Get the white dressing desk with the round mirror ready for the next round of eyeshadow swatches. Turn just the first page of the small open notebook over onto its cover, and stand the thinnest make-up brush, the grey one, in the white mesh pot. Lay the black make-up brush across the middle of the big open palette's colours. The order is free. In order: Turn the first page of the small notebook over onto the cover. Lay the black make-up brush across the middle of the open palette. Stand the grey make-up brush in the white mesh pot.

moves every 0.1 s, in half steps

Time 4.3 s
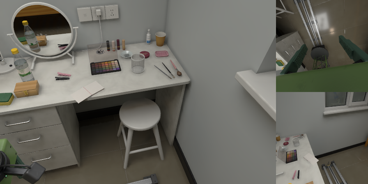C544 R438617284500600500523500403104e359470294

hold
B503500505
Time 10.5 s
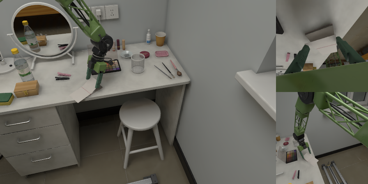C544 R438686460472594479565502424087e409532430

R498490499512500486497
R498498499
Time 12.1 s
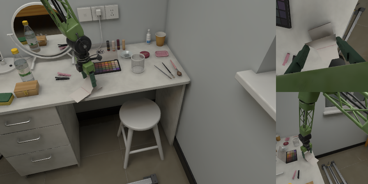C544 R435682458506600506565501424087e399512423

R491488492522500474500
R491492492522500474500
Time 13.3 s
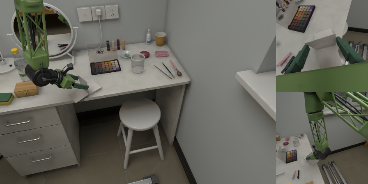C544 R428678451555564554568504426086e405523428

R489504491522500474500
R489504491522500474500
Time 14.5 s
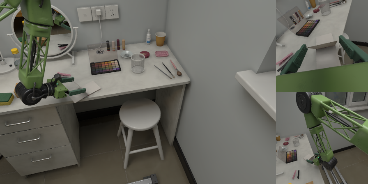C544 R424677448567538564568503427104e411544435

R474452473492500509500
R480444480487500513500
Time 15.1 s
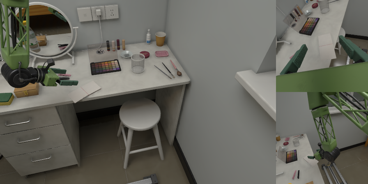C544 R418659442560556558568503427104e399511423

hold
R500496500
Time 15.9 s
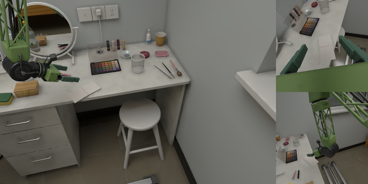C544 R422656444558558557568503427104e401506422

B547479510
B552476511
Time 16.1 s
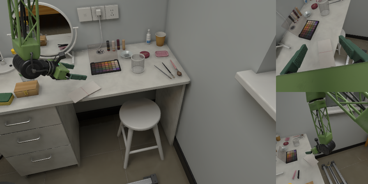C544 R431656448557558558569503428104e410506427

B553474512
B549475511
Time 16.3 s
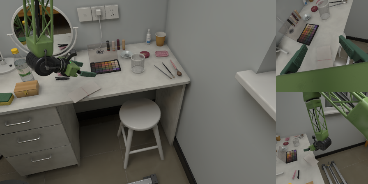C544 R441656454556558559570503429104e421506432

B542479510
B533484507
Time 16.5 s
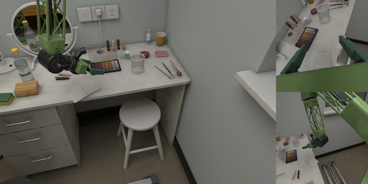C544 R450657458555558559572503430104e430506436

B520489504
hold
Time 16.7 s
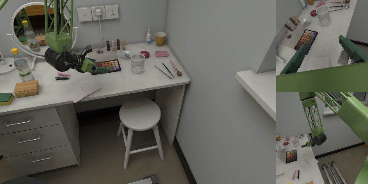C544 R455657461555559560572503431104e435506438

hold
hold
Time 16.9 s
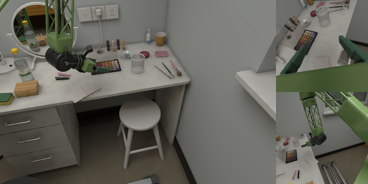C544 R454656461555558560572503431104e434506438

hold
hold
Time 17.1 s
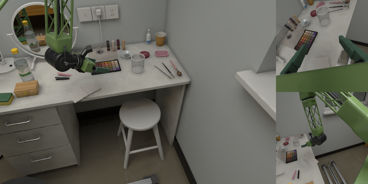C544 R454656460555558560572503431104e434506438

hold
R522504507491496499460
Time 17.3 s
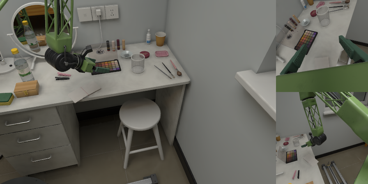C544 R455657461555559560572503431104e434506438

R547510516482494498460
R567514525475490498460
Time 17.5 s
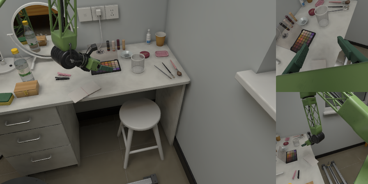C544 R461658463554563556574496433088e435504436

R577516529471486497460
R582516528469484499460
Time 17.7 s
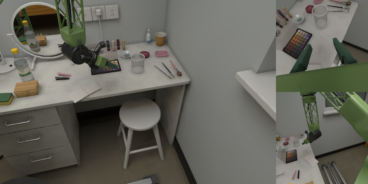C544 R470660466551568552578488439060e435501432

R583518531468484501473
R581518530468484501500
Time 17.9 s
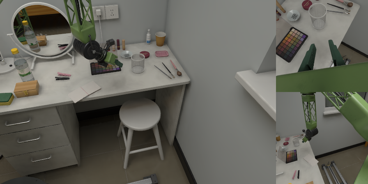C544 R477661469549573548581483444040e437500430

R579518529470482502500
R578518530471480505500
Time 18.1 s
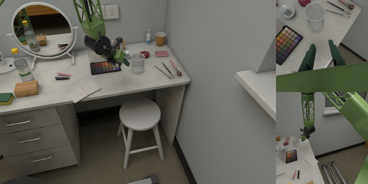C544 R488664473544580541586477454040e439501429

R578518530470480506500
R578518527471480507500
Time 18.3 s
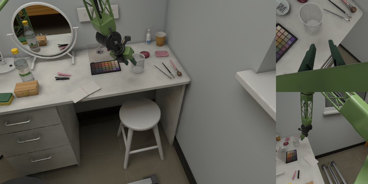C544 R496666477539585535589474464040e441503428

R576518526474480507500
R573518527476478508500
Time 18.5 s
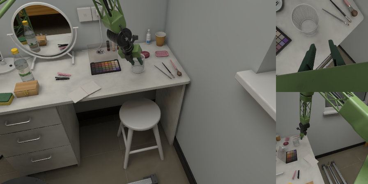C544 R505668479534589529593474473040e444506428

R571518527476478508500
R573518527476478511500
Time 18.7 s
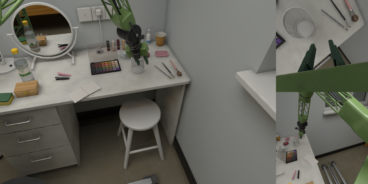C544 R510669482530592525595474481040e448511429

R576518526478476512500
R577520529480474513500
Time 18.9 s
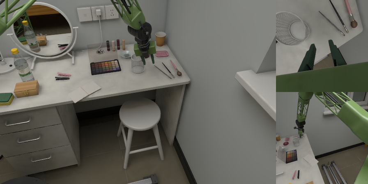C544 R519671485523595519597478492040e452517430

R574520530481474511500
R576520531481474511500
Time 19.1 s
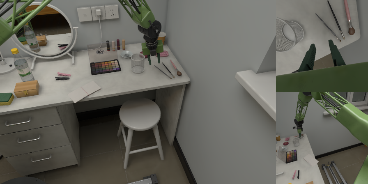C544 R529674489516598513598483507040e457525431

R578522527482474512500
R578526527484474513500
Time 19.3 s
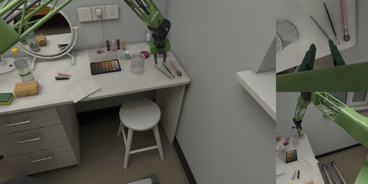C544 R537676492509599507598489517040e461535433

R573526527486474514500
R560526525490476512500
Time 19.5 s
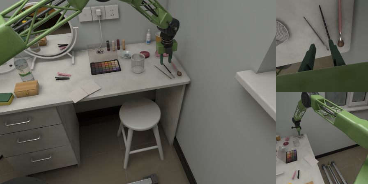C544 R545679495503600502596496527040e466548435

R543528519492482509500
R524518511497490505500
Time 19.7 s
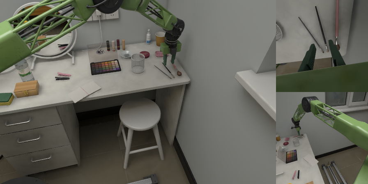C544 R549682497500600500594500533040e470558436

hold
hold
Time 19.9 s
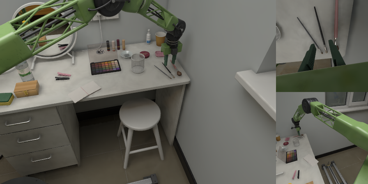C544 R550682497500600500594500534040e470561436

hold
hold
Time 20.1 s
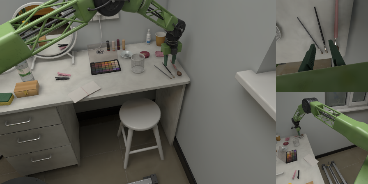C544 R549682497500600500594500534040e470561436

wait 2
R498500499
hold
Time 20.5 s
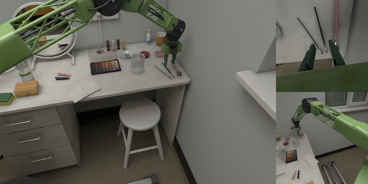C544 R549682497500600500594500534040e470560436

hold
hold
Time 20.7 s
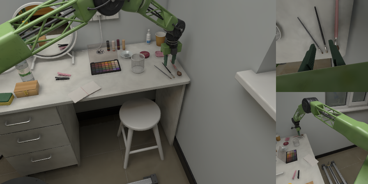C544 R549682497500600500594500534040e470560436

R504522501498498499478
R507544500
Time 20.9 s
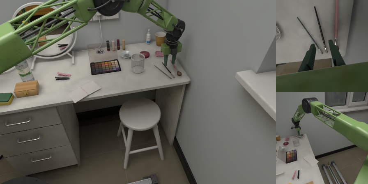C544 R550683497500600500594500534037e470562437

R506558502
R503550499
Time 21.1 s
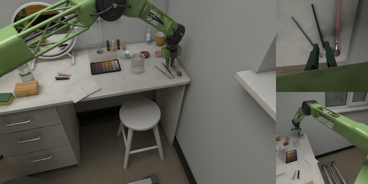C544 R550690497500600499594500534018e471567437

R500540500
R500528500
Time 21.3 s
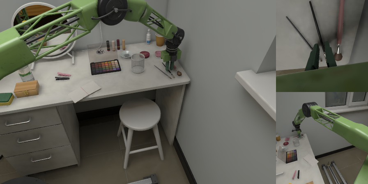C544 R550695497500600499594500534018e472570438

R500516500
R500512500
